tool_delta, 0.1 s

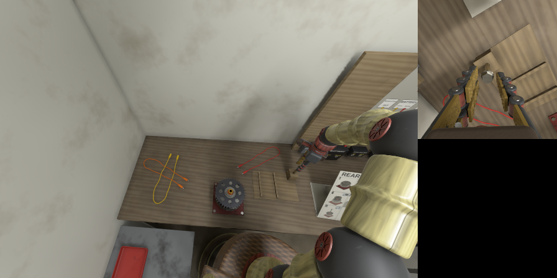R 489 825 391, -1 100 0, -56 -1 -83, 31. Base. Camera 976, 0 82 57, 100 0 0

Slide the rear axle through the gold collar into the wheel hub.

R500500500500500500470 B500500500
